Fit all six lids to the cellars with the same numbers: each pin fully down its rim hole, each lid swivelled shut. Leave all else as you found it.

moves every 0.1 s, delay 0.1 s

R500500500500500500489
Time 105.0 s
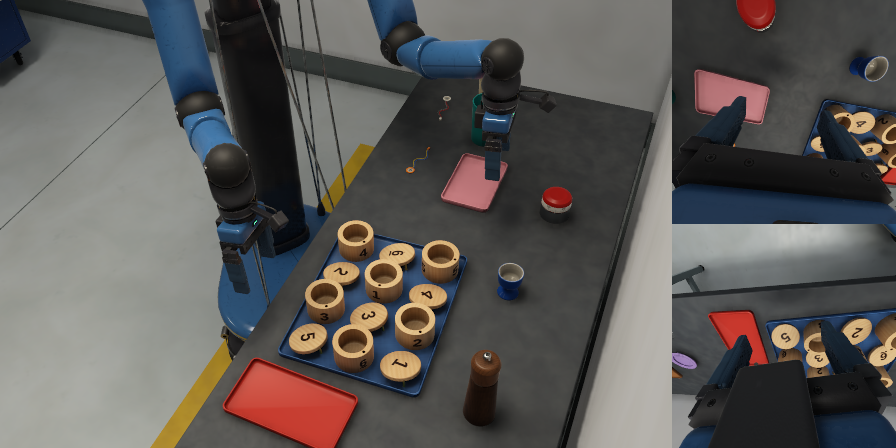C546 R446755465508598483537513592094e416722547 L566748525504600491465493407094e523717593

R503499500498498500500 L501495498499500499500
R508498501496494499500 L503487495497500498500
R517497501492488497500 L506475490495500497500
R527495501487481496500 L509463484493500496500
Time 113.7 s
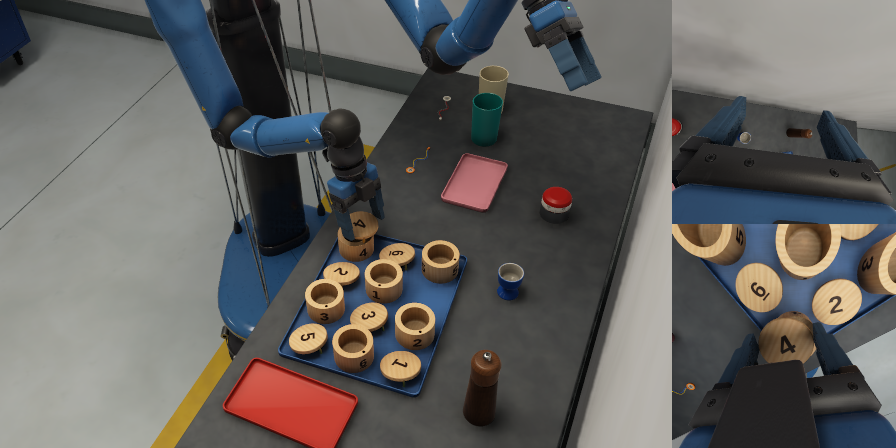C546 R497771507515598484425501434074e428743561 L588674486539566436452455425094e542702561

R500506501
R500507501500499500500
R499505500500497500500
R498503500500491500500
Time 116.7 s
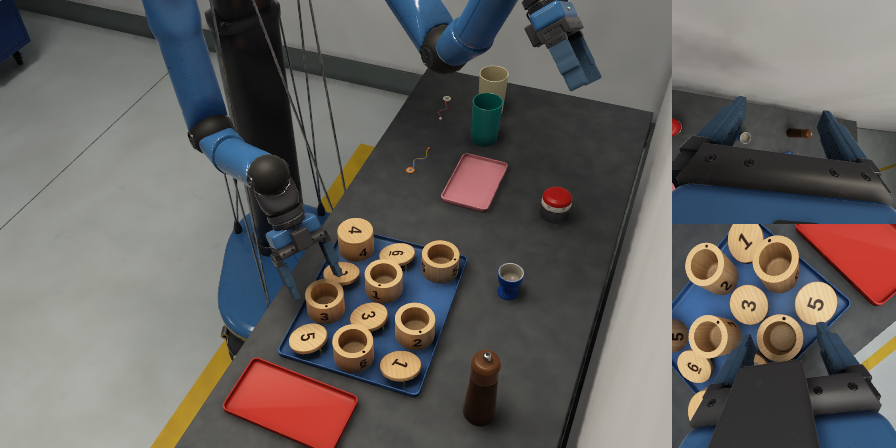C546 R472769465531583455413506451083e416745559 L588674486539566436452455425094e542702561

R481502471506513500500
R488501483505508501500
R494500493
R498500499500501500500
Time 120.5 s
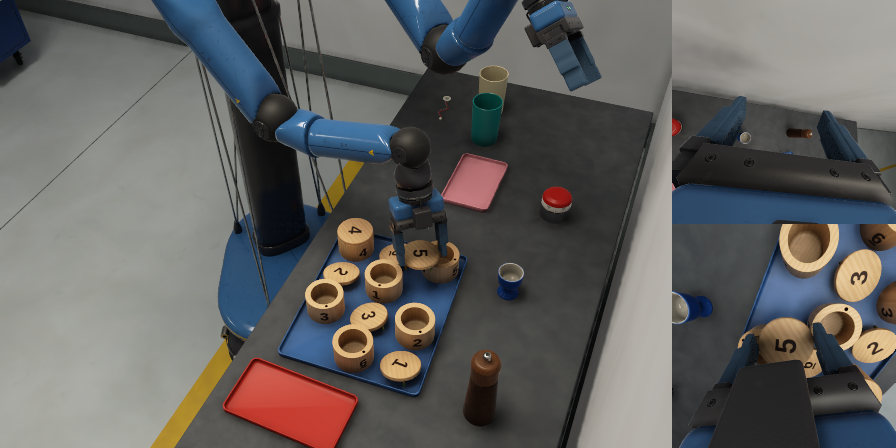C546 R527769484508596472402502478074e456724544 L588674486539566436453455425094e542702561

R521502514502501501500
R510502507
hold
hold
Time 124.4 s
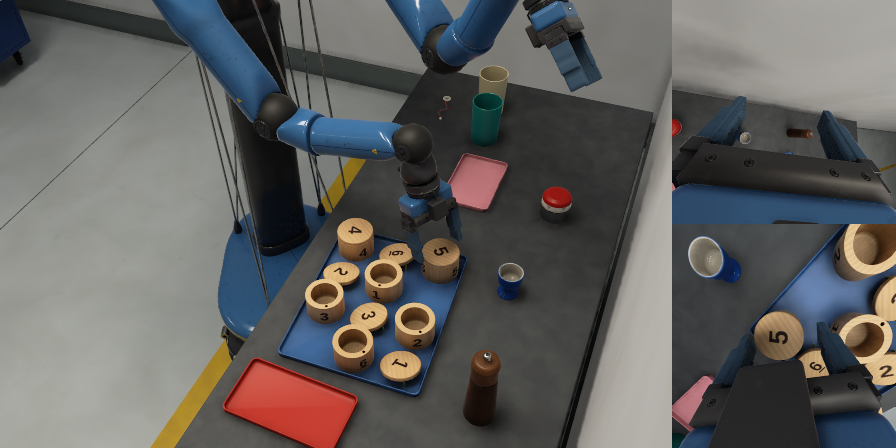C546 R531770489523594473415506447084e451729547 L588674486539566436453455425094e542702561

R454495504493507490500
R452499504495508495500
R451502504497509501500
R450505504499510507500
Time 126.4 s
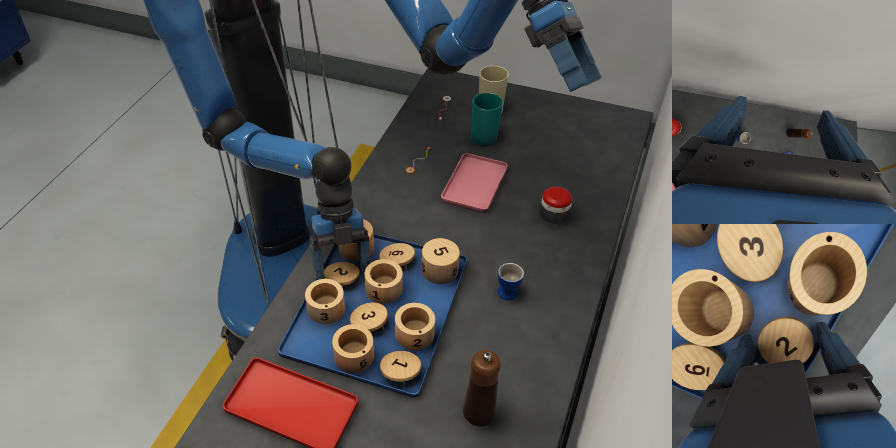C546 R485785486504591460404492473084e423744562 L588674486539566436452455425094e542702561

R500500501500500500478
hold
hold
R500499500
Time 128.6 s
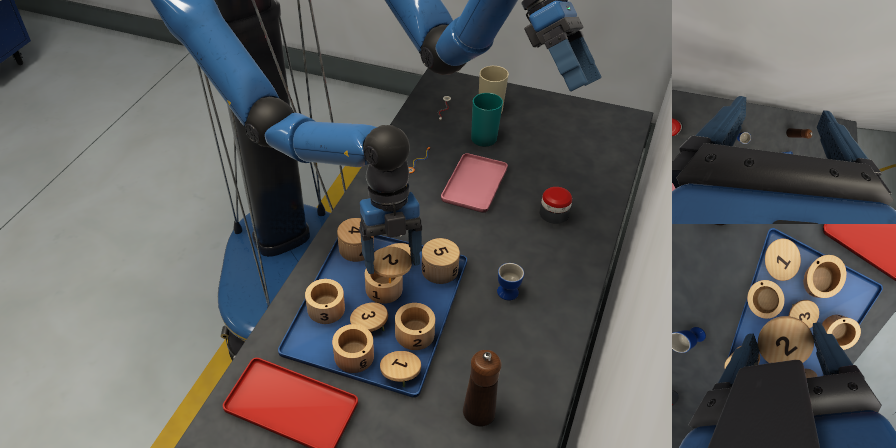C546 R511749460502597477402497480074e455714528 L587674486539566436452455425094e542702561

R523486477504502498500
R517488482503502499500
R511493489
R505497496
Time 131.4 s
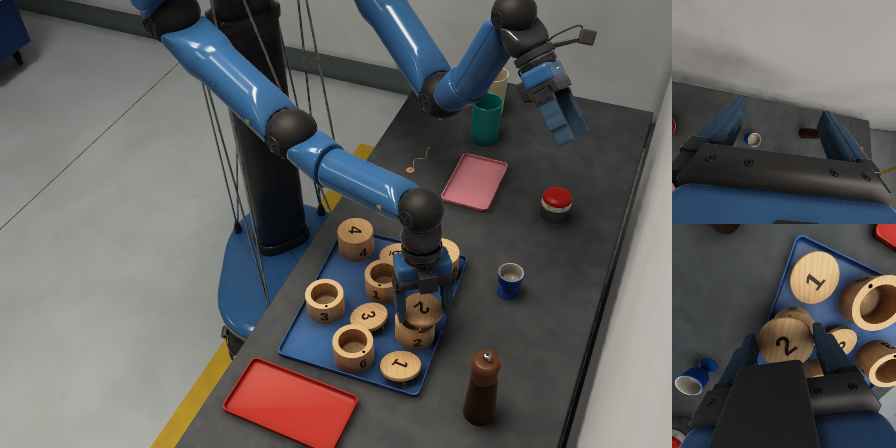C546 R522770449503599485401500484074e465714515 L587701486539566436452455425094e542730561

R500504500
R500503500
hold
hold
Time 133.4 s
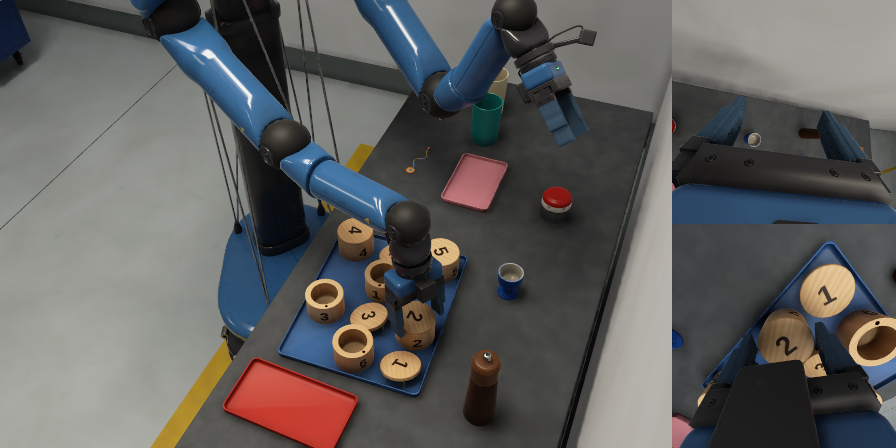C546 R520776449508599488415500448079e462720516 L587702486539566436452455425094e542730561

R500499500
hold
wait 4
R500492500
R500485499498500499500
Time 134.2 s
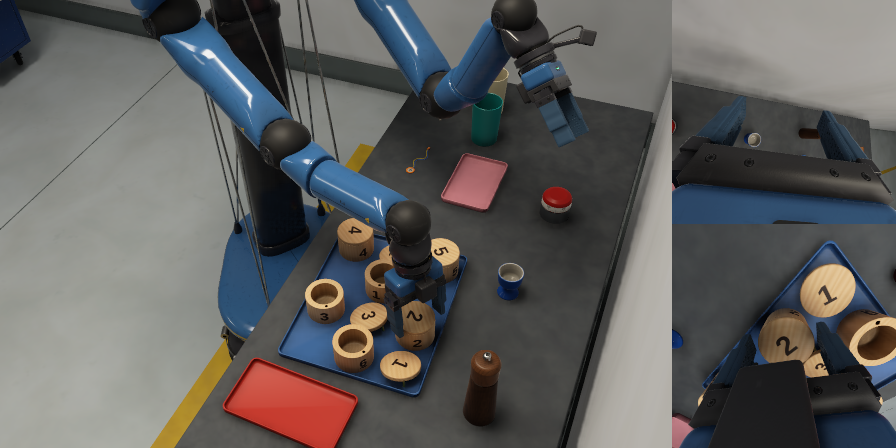C546 R520776449508599488415500448083e462720516 L587702486539566436452455425094e542730561

R499486495493502494500
R498491492488503489500
R495493487485504486500
R491494480482508484500
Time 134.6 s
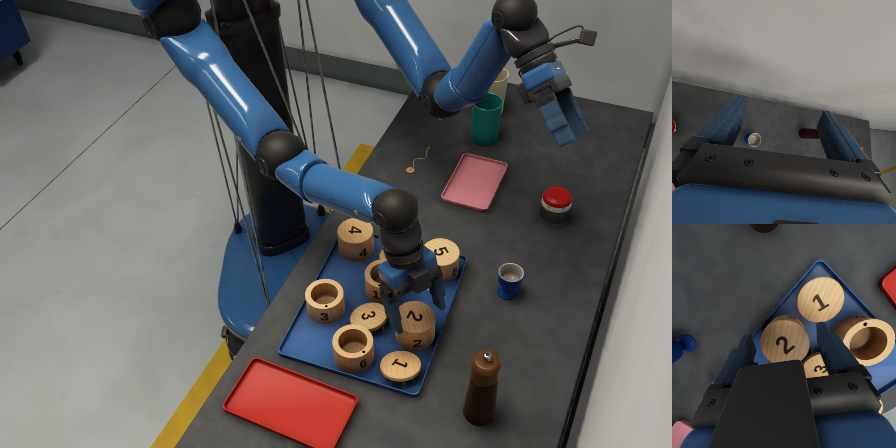C546 R520770447518595474413503450083e458730519 L588702486539566436452455425094e542730561

R485497476485511489500
R481504477496513503500
R483508482506512513500
R489506491508508513500
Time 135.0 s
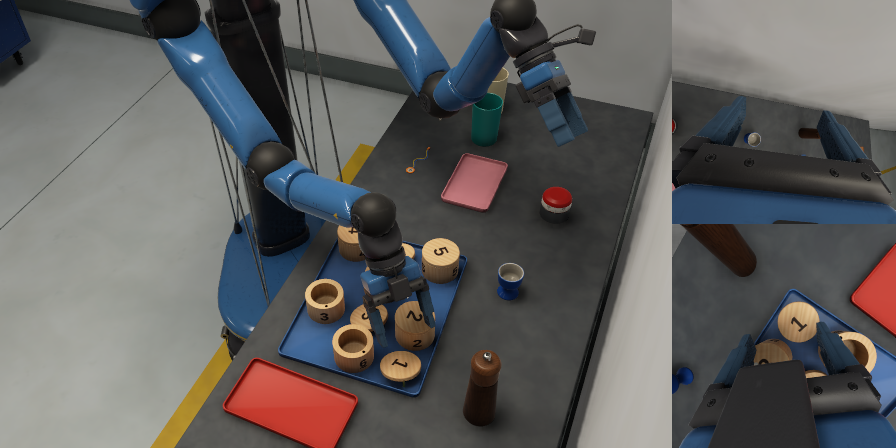C546 R514769438521588458407504462083e452739521 L587701486539566436452455425094e542730561

R493503497506505508500
hold
R498499500500500501500
hold
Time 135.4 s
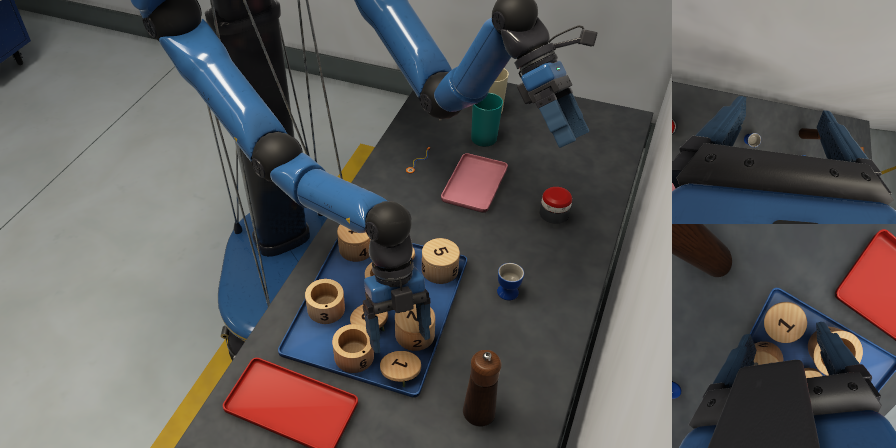C546 R511772435506593465405495470083e456729516 L588702486539566436453455425094e542730561

hold
R501506498500501499500
R501513495500503499500
R500521492
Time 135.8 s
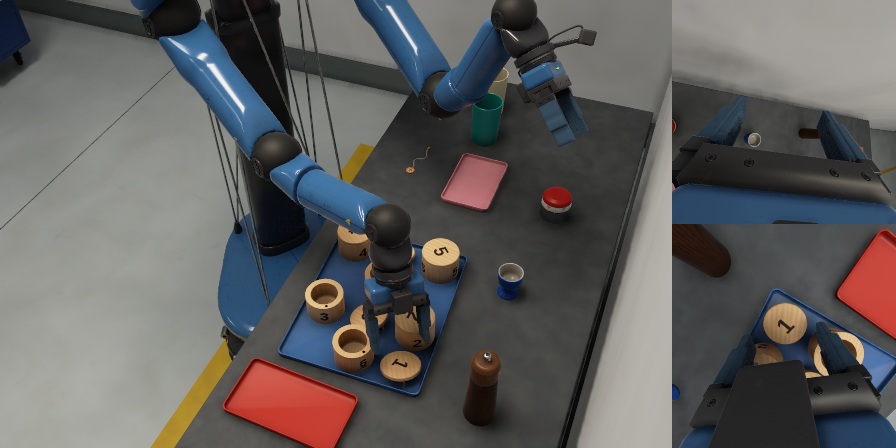C546 R511772435506593465405495471083e456728516 L587702486539566436452455425094e542730561

R501525490
R501524491
R501517493
R501510496
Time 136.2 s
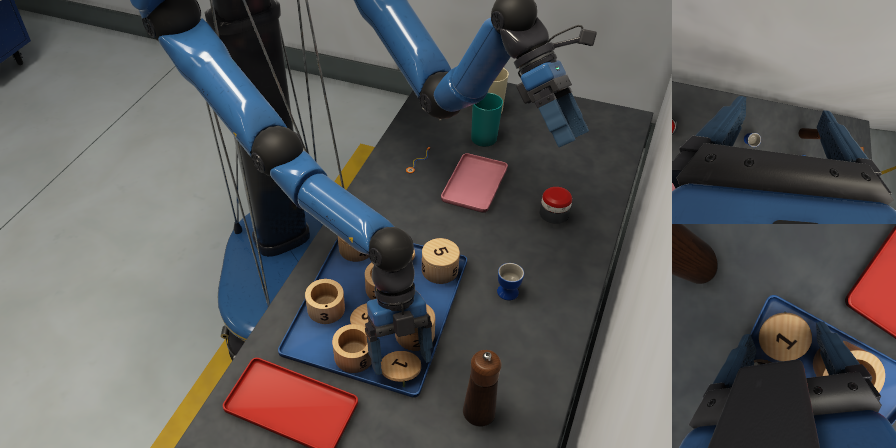C546 R511784430505593465404495473083e458723513 L587702486539566436452455425094e542730561

hold
hold
R499499501500500500479
hold
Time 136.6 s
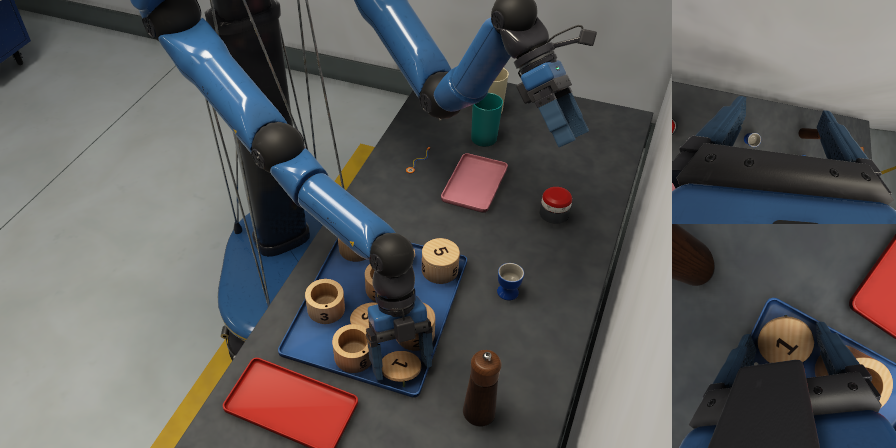C546 R512785430506593464404495473083e458719512 L587702486539566436452455425094e542730561

hold
hold
hold
hold
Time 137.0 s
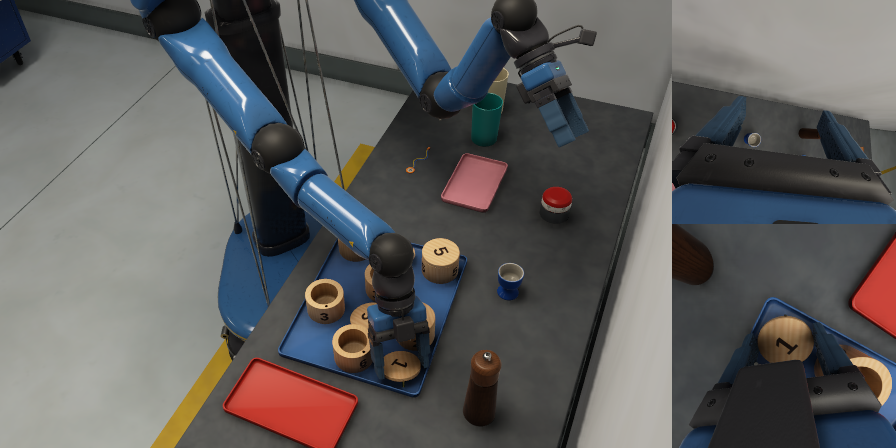C546 R511785430505593465404495473074e458720512 L587702486539566436452455425094e542730561

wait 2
R500498500 L500497500
R500492500e500490499 L500492501e500493500
R500483500e500482499 L500484501e499485501
R500476501e500480500 L499477501e500479500
R499474502e499483501 L499473501e501476498
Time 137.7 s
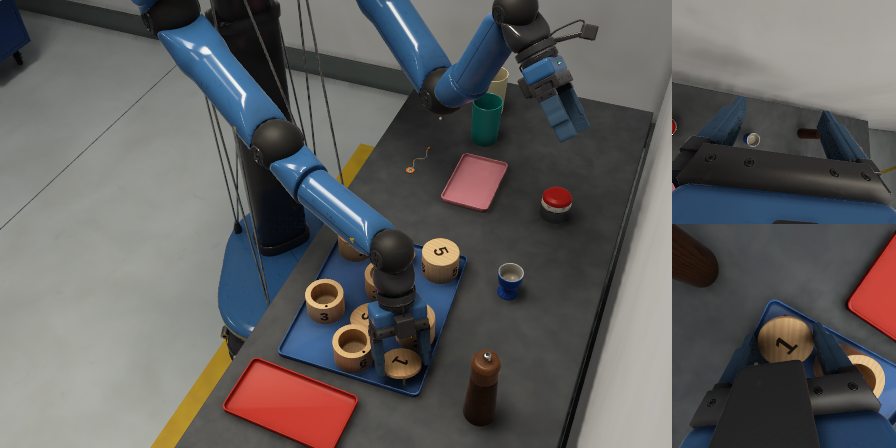C546 R512781429505593465404495473074e458716512 L588698486539566436452455425094e542726561

R500477501e499481500 L499476500e500478499
R500479500e500479499 L500480500e500480500
R500479500e500480500 L500480500e500481500
R500480500e500480500 L500480500e500481500
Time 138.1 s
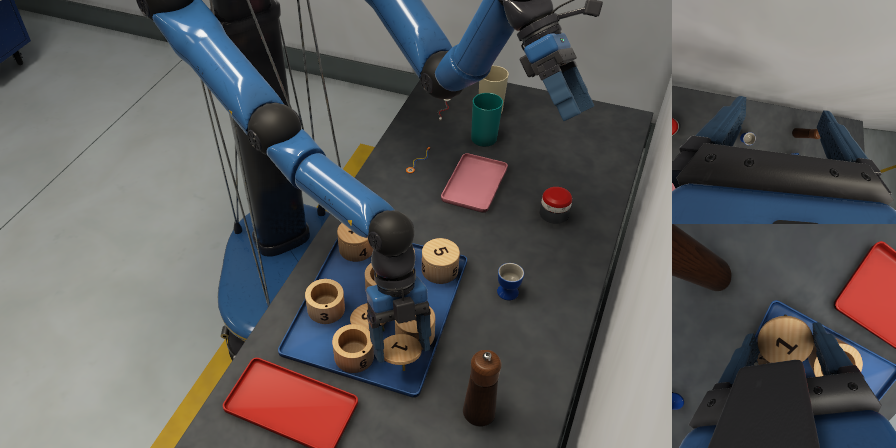C546 R511771430505593465404495473074e458708512 L587687486539566436452455425094e542716560

R500481500e500480499 L500481501e500482501
R500485500e500479499 L500486501e499485502
R499493501e500485499 L500493501e498492503
Re500496499 L500498500
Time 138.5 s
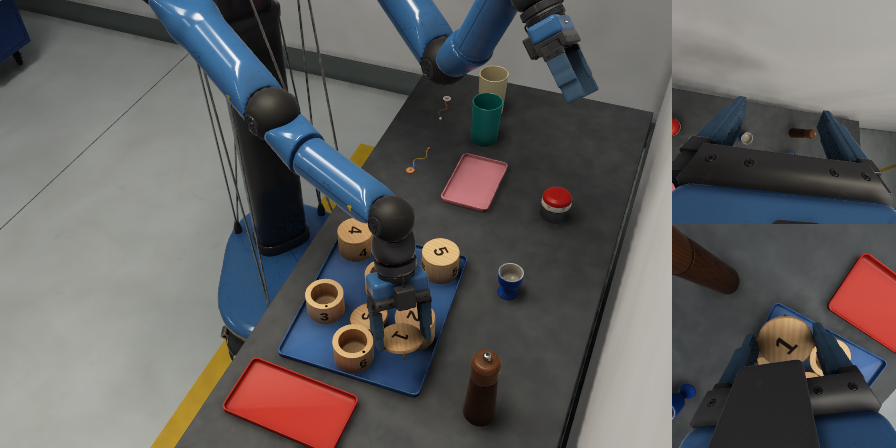C546 R512763430505593465404495473074e458698512 L588679486539566436452455425094e542708561

R500501500
hold
hold
R498499509502500500500
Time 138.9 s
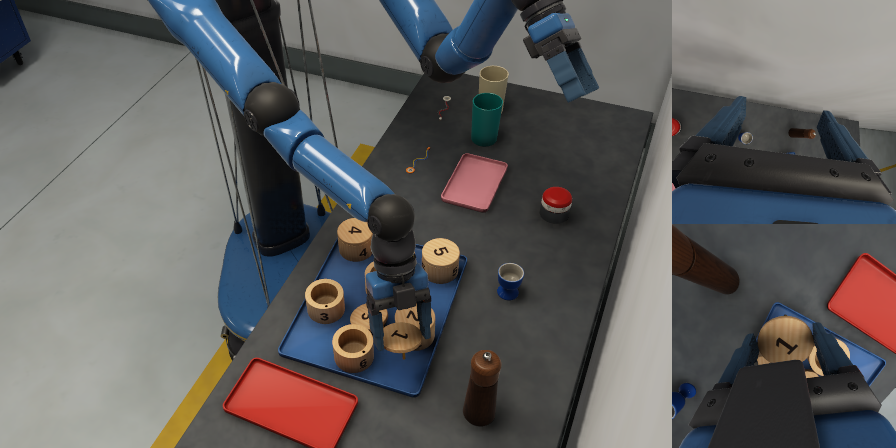C546 R511763430505593465404495473074e458697512 L588679486539566436452455425094e542707561

R497499519503500500500 L499499501
R495500532504500500500
R493500543506501501500
R491500550508501502500
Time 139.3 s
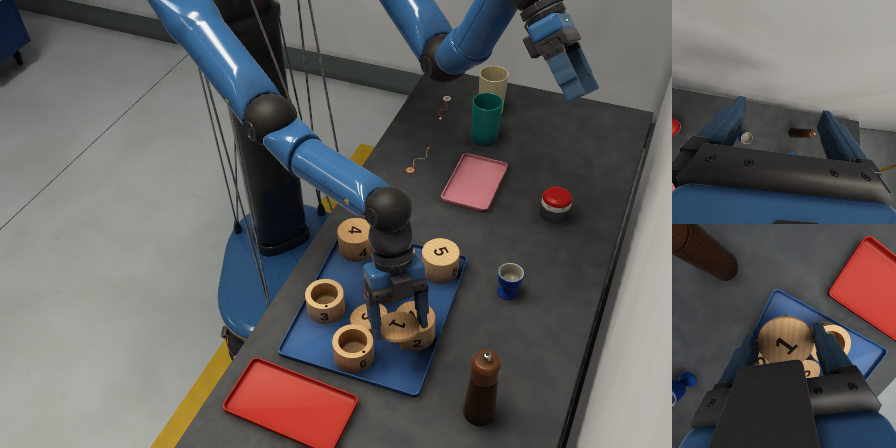C546 R510763438506595468404497472074e455709518 L588679486539566436452455425094e542707561

R491500552509501502500
R491501553509501501500
R492501553509501501500
R492505549508501502500
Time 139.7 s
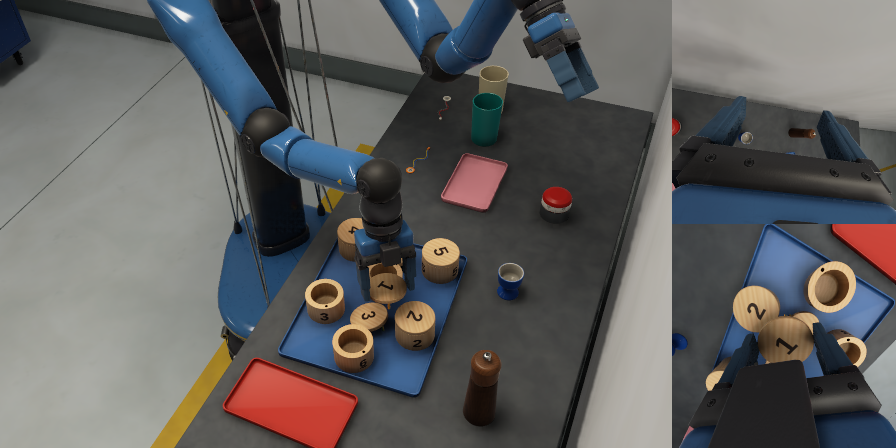C546 R506763460504598480404498473074e451724529 L588679486539566436452455425094e542707561

R493511542507500502500
R496515526505500501500
R499517510
R500512502
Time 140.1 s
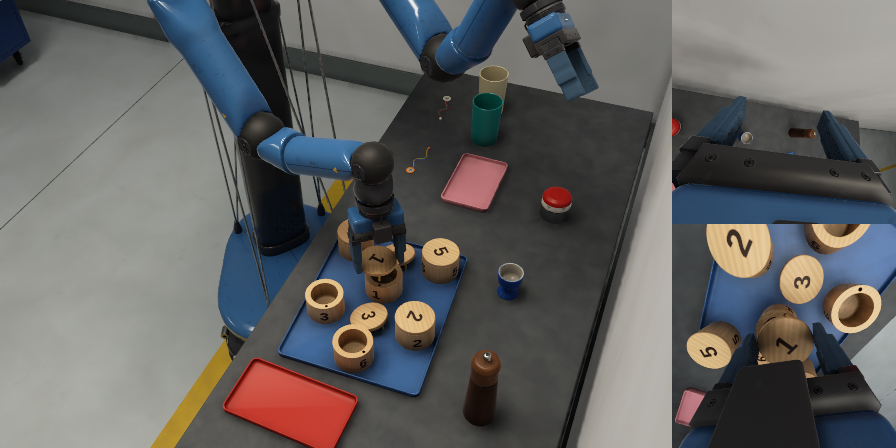C546 R503767478502599489403499474074e447732537 L587679486539566436452455425094e542707561

hold
hold
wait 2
R500500500501500500500
R500502500
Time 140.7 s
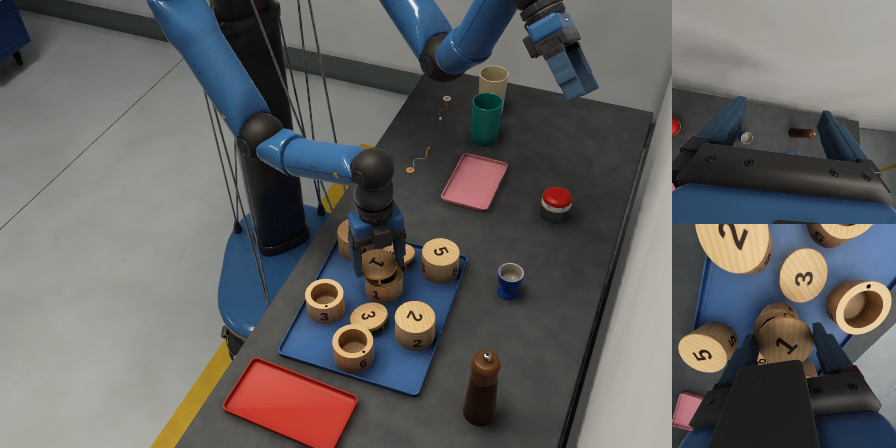C546 R503770478502599490403499474074e446732538 L587679486539566436452455425094e542707561

R500504500501500500500
R500504500
R500502500
hold
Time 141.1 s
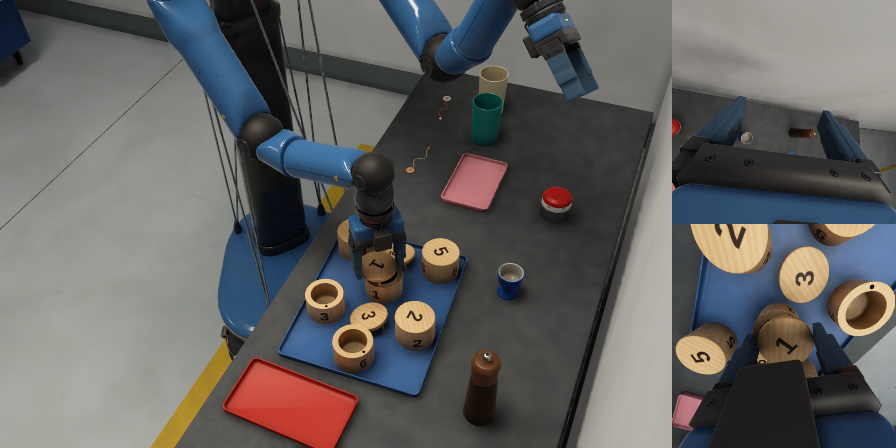C546 R503772478501600491403499474074e447732537 L587679486539566436452455425094e542707561

hold
hold
R500503500
R500507500501500500500
R500507500501502500500
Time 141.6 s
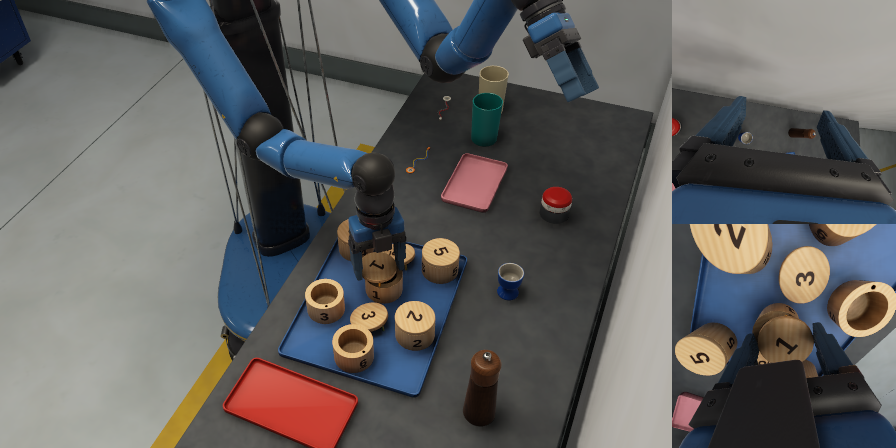C546 R503772478502600491403499474074e446732537 L587679486539566436452455425094e542707561

R500505500500504499500
R502502500500509500500
R503501500500514500500
R503500500500516500500
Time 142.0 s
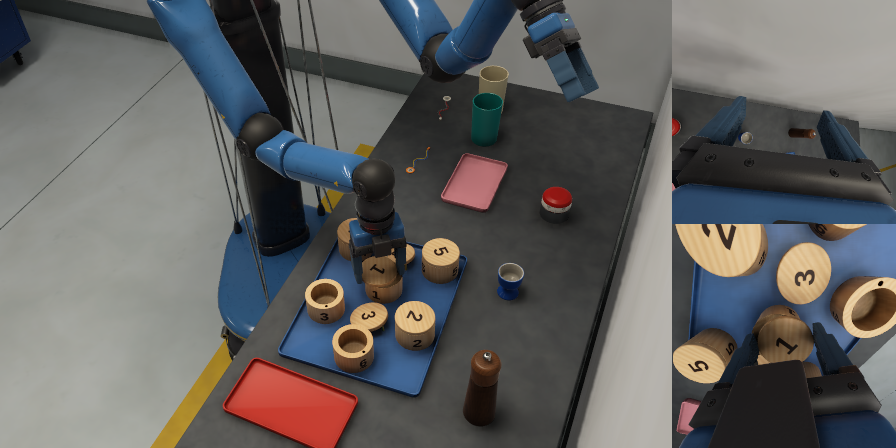C546 R504775478501600492402500481074e447732537 L587679486539566436452455425094e542707561

R503499500500516500500
R503499499500514500500
R502500499500511500500
R501501500500507500500
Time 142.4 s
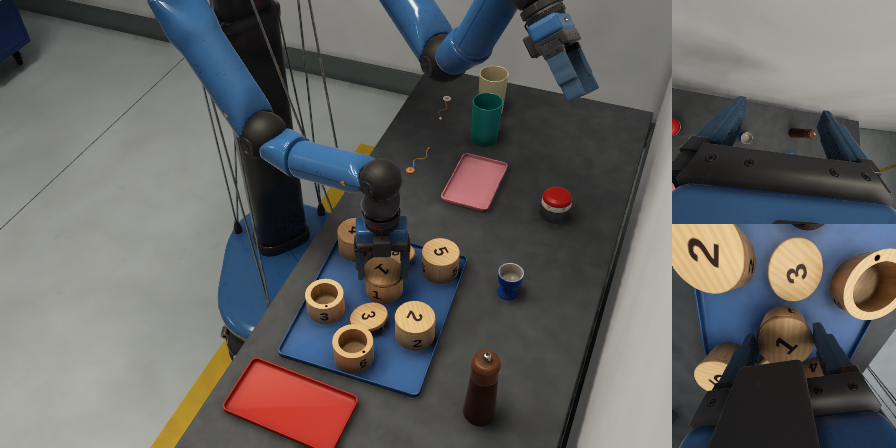C546 R505775478499600492400499503074e448731537 L588679486539566436452455425094e542707561

R500501500500503500510
hold
hold
hold
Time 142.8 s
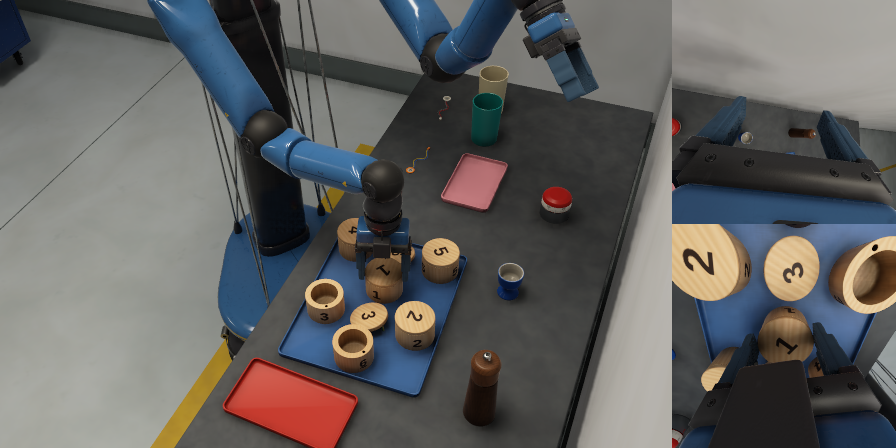C546 R505776478498600492401499512074e449730536 L587679486539566436452455425094e542707561

hold
hold
hold
hold
R500490501499500499500
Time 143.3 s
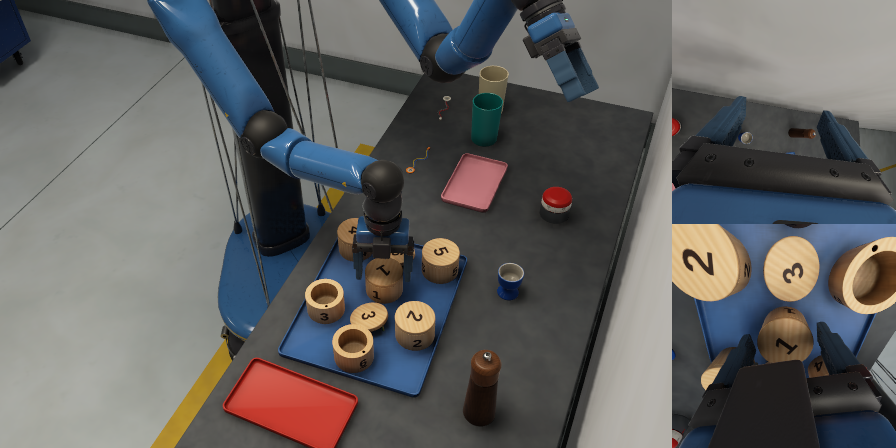C546 R505776478498600492401499512084e449730536 L587679486539566436452455425094e542707561

R502482503497499496500
R506483509490494488500
R509487517483488481500
R511490527479483481500
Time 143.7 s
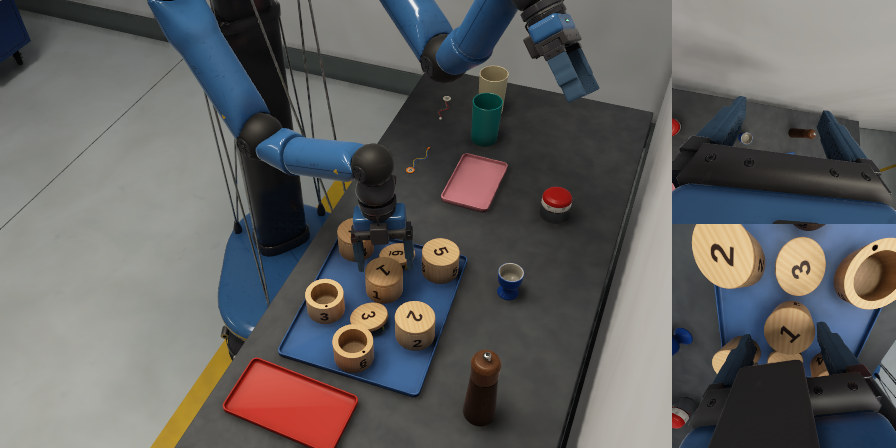C546 R507770480512598482401513504084e446734540 L588679486539566436453455425094e542707561

R512493535479480487500
R509502541485479502500
R507511541493481516500
R504513529499488518500
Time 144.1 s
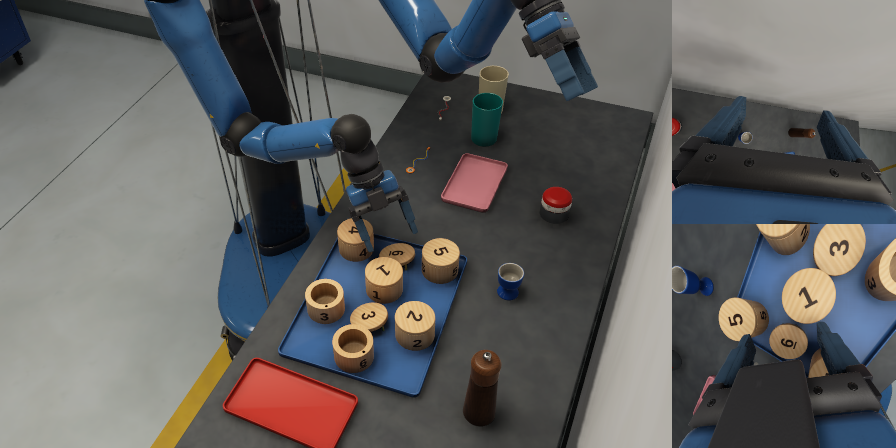C546 R511768496528589465406518470084e433746557 L587679486539566436452455425094e542707561

R502509516502494513500
R500504507502497507500
hold
hold
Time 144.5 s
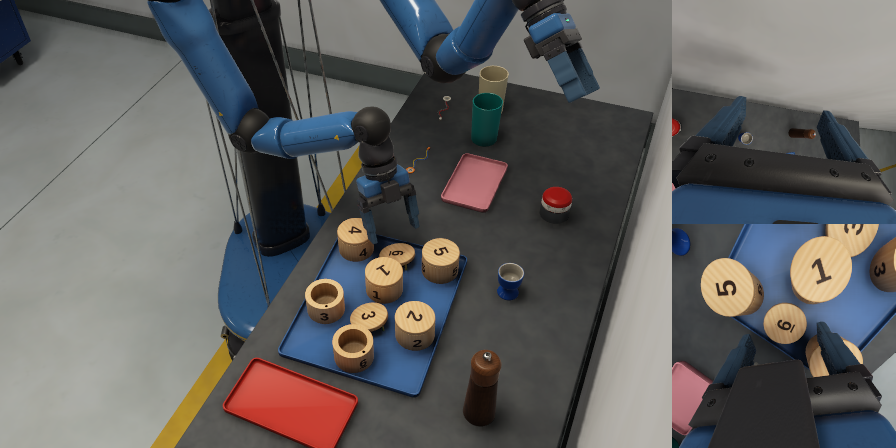C546 R512772502516593468408503462084e437744559 L588679486539566436453455425094e542707561

hold
R502506498
R504514496
R504522493
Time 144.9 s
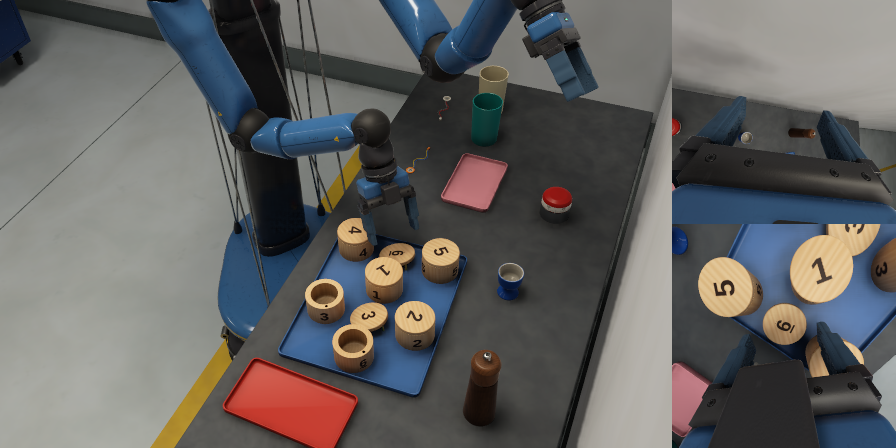C546 R512774502516593468408503462084e437744559 L587679486539566436452455425094e542707561

R504525491
R503522492
R502516495
R501508498
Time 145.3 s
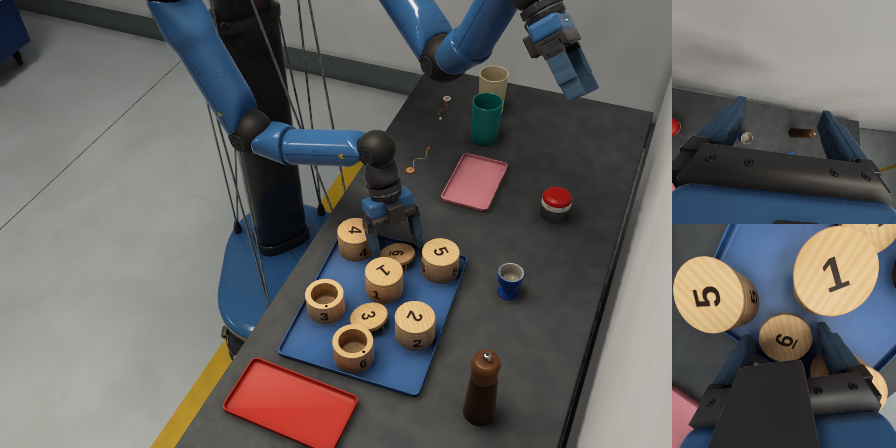C546 R514784499516594468407503462084e438744558 L587679486539566436452455425094e542707561

hold
R500500500
R500500500500500500478
hold
hold
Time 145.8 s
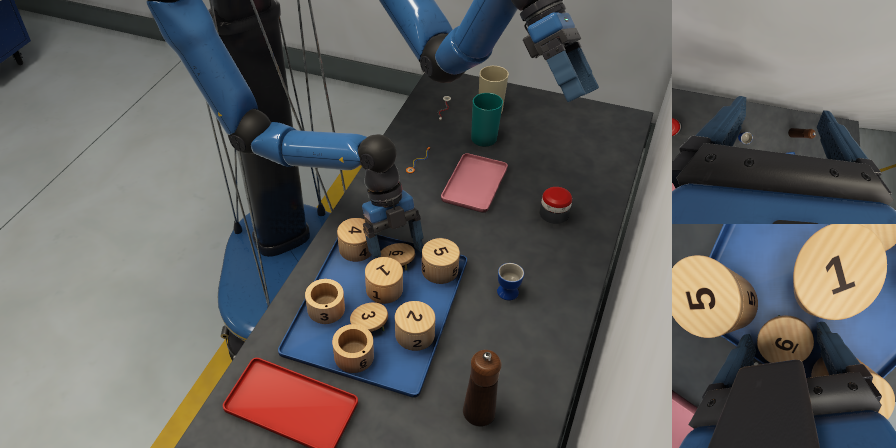C546 R514785498516593468407503462084e438744558 L587679486539566436452455425094e542707561

hold
hold
hold
hold
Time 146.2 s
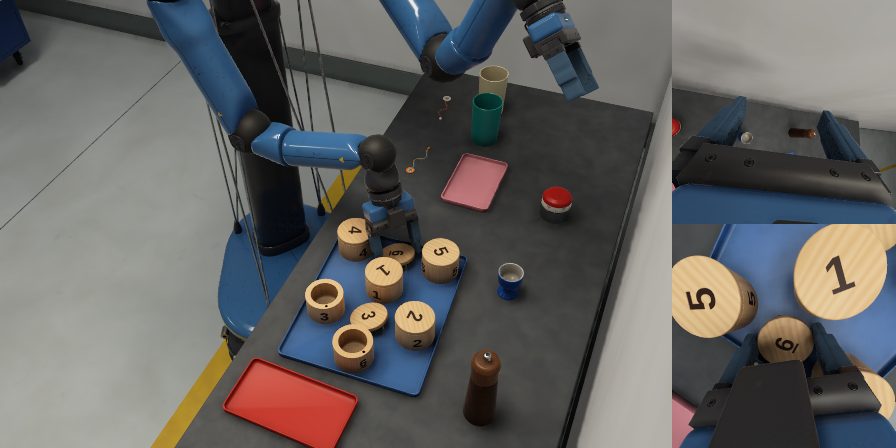C546 R514785498516593468407503462074e438744558 L587679486539566436452455425094e542707561

hold
R500489500
R500478500
R500465499
R498458495
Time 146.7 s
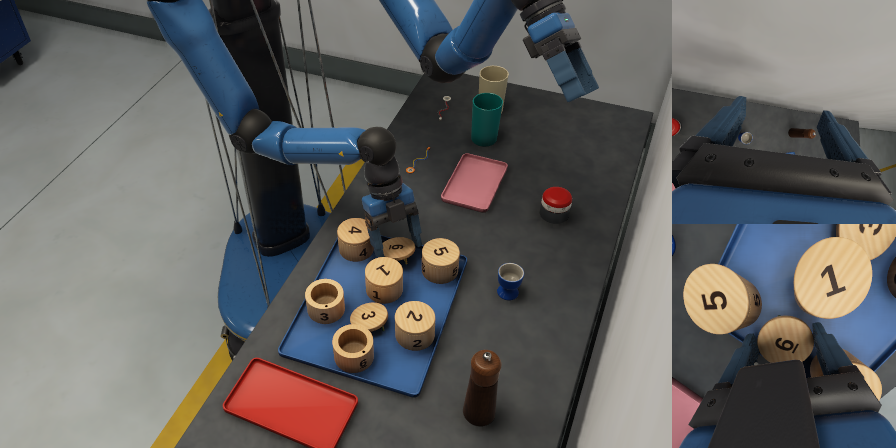C546 R514779498516593468408503462074e438744557 L587679486539566436452455425094e542707561

R491468479503502501500
R485484461505504502500
R482494451506505502500
R481497448506506502500
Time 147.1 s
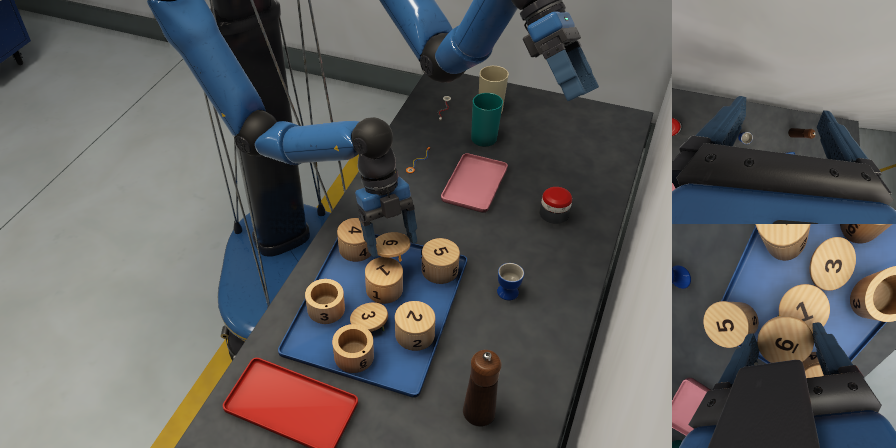C546 R510767486513595472406503466074e442740550 L588679486539566436452455425094e542707561

R480498448506506502500
R480498450506505502500
R481497450506505502500
R481497450505505503500
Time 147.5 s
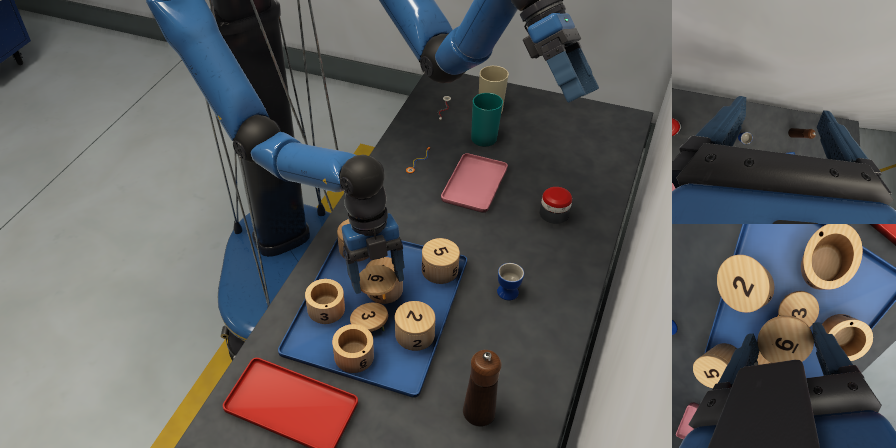C546 R501767463508598481403503474074e445731534 L587679486539566436452455425094e542707561

R481498450505505503500
R482500453505505502500
R487507468503504502500
R494513485501502501500
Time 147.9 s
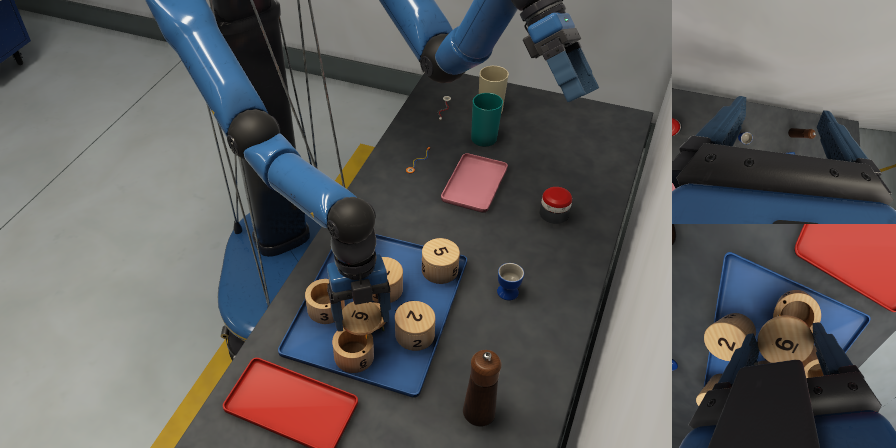C546 R494767442503599490402501482074e447714516 L587679486539566436452455425094e542707561

R498509496
hold
hold
hold
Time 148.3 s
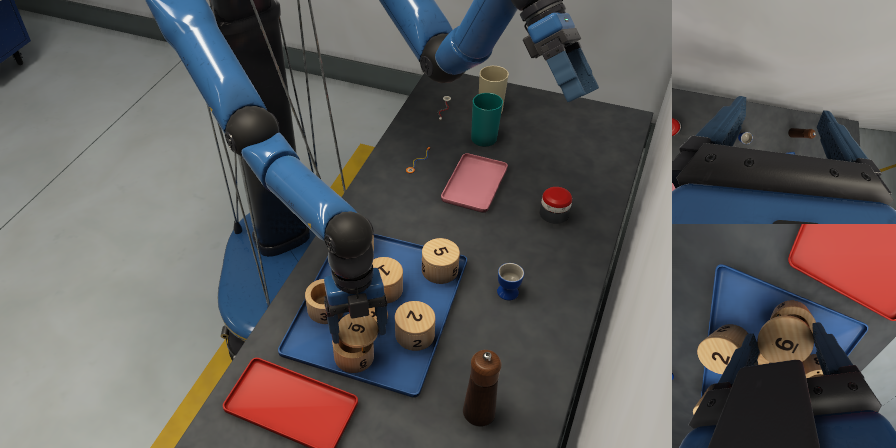C546 R492770440502599490401500483074e447710513 L587679486539566436452455425094e542707561

R500502500501500500500
R500503500
R500503500501500501500
R500504500
